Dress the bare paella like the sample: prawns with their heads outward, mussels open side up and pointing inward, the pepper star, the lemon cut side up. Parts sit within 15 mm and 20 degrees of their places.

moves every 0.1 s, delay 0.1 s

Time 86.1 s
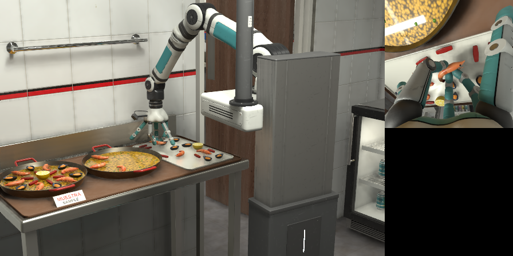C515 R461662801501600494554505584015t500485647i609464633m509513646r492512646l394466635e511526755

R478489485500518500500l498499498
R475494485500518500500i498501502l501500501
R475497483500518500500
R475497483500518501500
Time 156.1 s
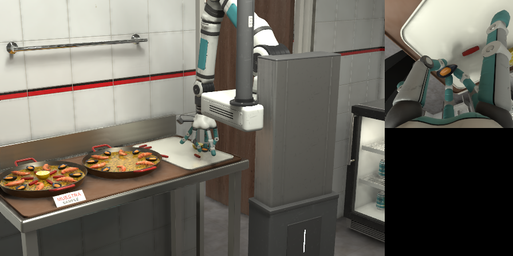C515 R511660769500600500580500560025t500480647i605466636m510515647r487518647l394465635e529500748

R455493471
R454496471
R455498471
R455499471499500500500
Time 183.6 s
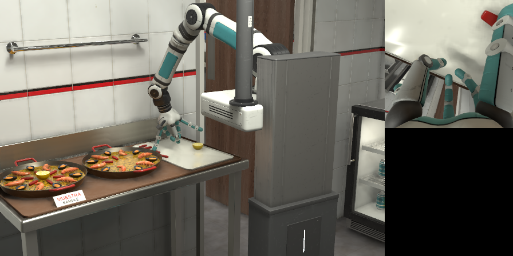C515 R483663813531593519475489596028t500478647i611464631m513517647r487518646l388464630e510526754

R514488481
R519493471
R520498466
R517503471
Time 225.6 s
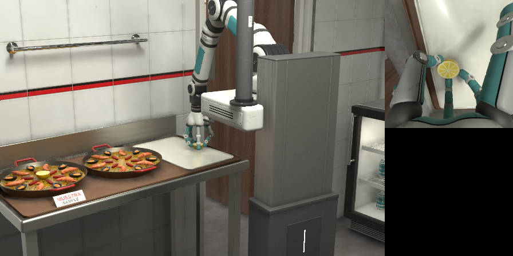C515 R507669812500600500404500529046t500469647i612464630m518525647r481525647l388464630e532518765

Ri496501503l504501503
Ri498501502r502497499l502501501
Ri498501502l501500501
Rl502501502
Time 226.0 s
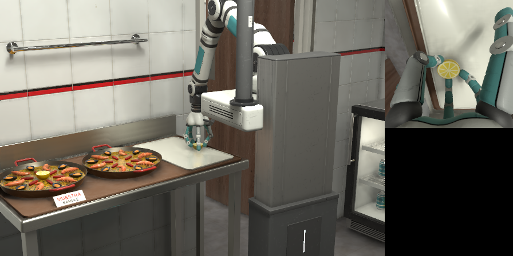C515 R507669812500600500404500529046t500470647i608465633m518525647r481526647l392465633e532518765

hold
Ri499500501m499498499l501500501
R501497499
R501495499
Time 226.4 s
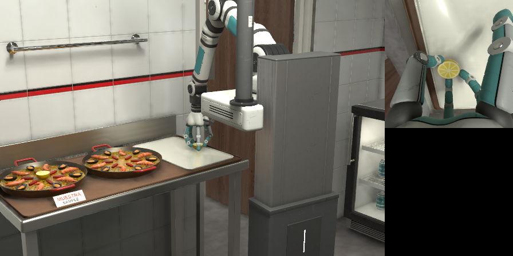C515 R507668812500600500404500529046t500470647i606465635m518525647r481526647l393465634e532518765

R501491499l499500499
R499485498
R493479494
R485476487
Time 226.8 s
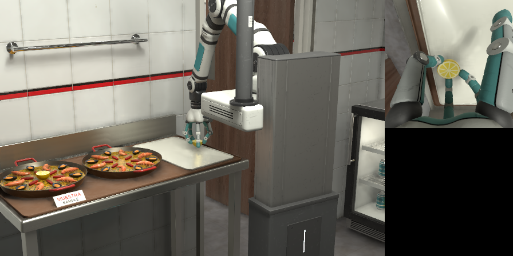C515 R506664811500600500404500529046t500470647i606465635m518525647r481526647l394466635e532516763

R474481479
R465488473
R461494470
R461497470
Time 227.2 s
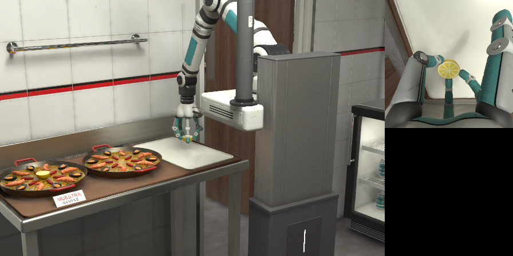C515 R491657800500600500404500529046t500470647i606465635m518525647r481526647l395466636e525509754

R462498469
R462498469
R462498470
R462499470
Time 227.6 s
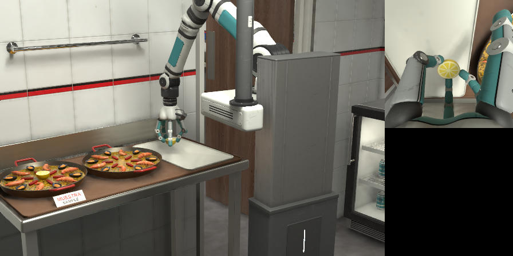C515 R473656786500600500404500529046t500470647i606465635m518525647r481526647l395466636e515510746

R461499469
R461499469
R462499470
R462499470
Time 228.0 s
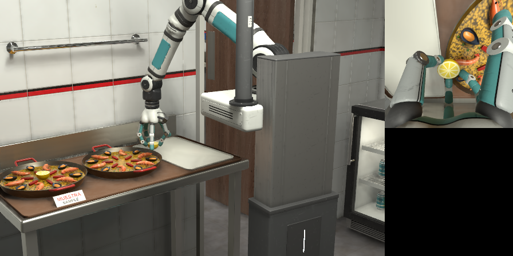C515 R456657773500600500404500529046t500470647i606465635m518525647r481526647l395466636e506512738

R461499470
R462500470
R464501471
R468500474
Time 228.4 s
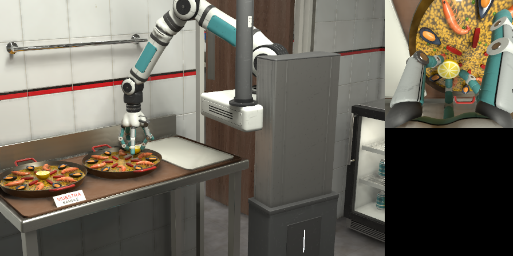C515 R440657761500600500404500529046t500470647i606465635m519525647r481526647l395466636e500516732

R476500480
R484500487
R492499493
hold
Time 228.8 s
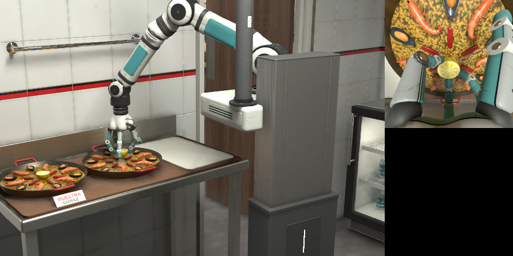C515 R430658754500600500404500529046t500470647i606465635m519525647r481526647l395466636e495520727

hold
hold
hold
R501507500
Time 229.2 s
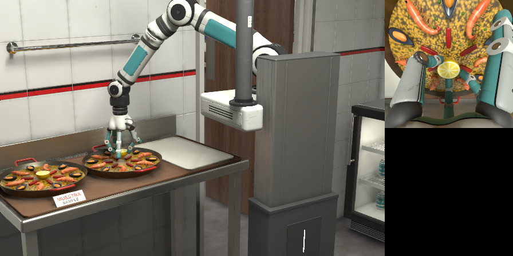C515 R430658753500600500404500529046t500470647i606465635m519525647r481526647l395466636e495520726

R501515500
R501515500
R501510500
R502505500
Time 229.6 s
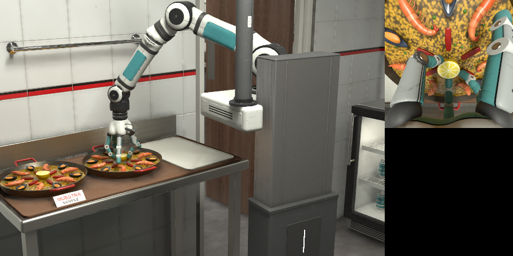C515 R429663754500600500404500529046t500470647i606465635m519525647r481526647l395466636e493524727

R502501500t500503499r501498499
Rt500501500m500499500r500499500l499500499
R501500499t500499500m500501500r500501500l499500500
Rr499501500
Rt500499500m501501500
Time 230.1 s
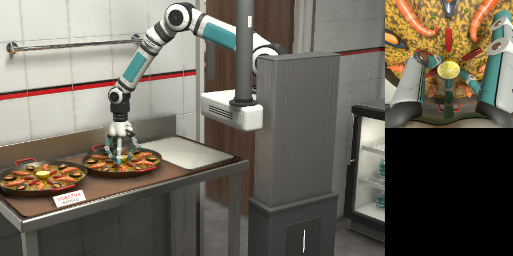C515 R429664754500600500404500529047t500469647i606465635m519525647r481526647l396466637e493525727

Rt500499500m501501500r499501500l499500500
Rt500497500m502503500r498503500l502500502
Rt500493500i503499498m504506500r496505500l497499498
Rt500493500i505499496m503505500l495498496
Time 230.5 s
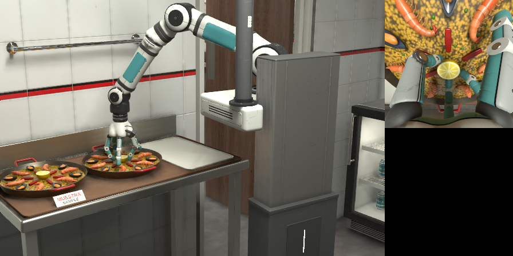C515 R429665754500600500404500529052t500467647i606465635m520527647r480528647l395466636e492525727

Ri505499496r498503500
Ri503499497l496498496
Ri503499497l496499497
Rl497499497
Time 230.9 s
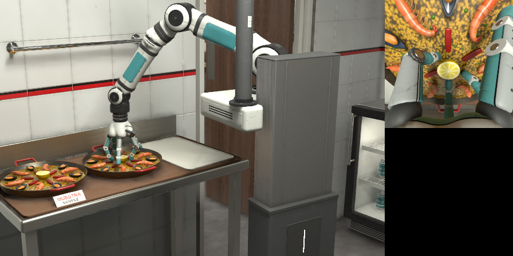C515 R429665754500600500404500529062t500461647i610464632m523531647r477532647l390464632e492525727

Ri503499497
R502498500
R502494500l497499497
R502488500t500499500m501501500r499501500l497499497
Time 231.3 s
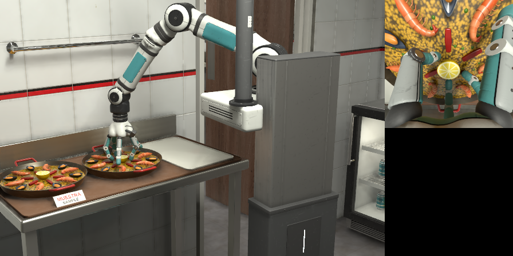C515 R429664754500600500404500529062t500461647i611464631m523531647r477532647l389464631e493525727

R501479499t500496500m503504500r497504500
R502470499t500492500m505506500r495506500
R503458498t500490500m506508500r494508500
R504450496t500489500m507509500r494509500
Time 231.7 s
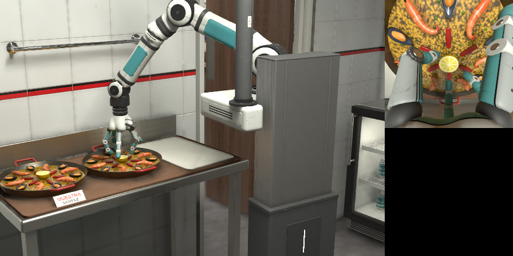C515 R430656753500600500404500529070t500457647i611464631m525535647r475535647l389464631e495519726

R507447492t500489500m507510500r493510500
R511450487t500489500m507510500r493510500
R519463476t500489500m507510500r493510500
R528477466t500489500m507510500r493509500
